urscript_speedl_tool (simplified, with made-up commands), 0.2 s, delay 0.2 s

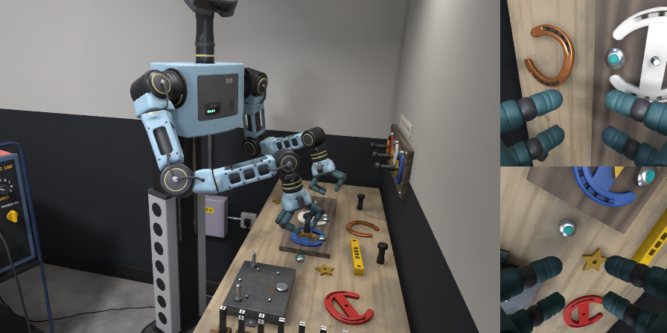R 171 505 966, 28 96 -6, 93 -25 27, 32, tips 19 -24 109, 19 24 109, -19 24 109, -19 -24 109. L 313 498 1249, 34 92 -21, -89 39 24, 32, tips 19 24 109, 19 -24 109, -19 -25 109, -19 24 109. Base. Camera 609, 1 30 95, 100 -3 0

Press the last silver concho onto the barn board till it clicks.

right: speedl(in_tool([-0.002, -0.016, 0.059, 0.01, -0.03, 0.05]), a=5)
right: rq_move(182)
right: set_thumb([0.000, 0.000, 0.000])
right: set_index([0.000, 0.000, 0.000])
right: set_middle([0.000, 0.000, 0.000])
right: set_ring([0.000, 0.000, 0.000])
left: speedl(in_tool([0.000, 0.000, 0.000, 0.00, 0.00, 0.00]), a=5)
left: rq_move(183)
left: set_thumb([0.000, 0.000, 0.000])
left: set_index([0.000, 0.000, 0.000])
left: set_middle([0.000, 0.000, 0.000])
left: set_ring([0.000, 0.000, 0.000])
set_base([0.000, 0.000, 0.00])
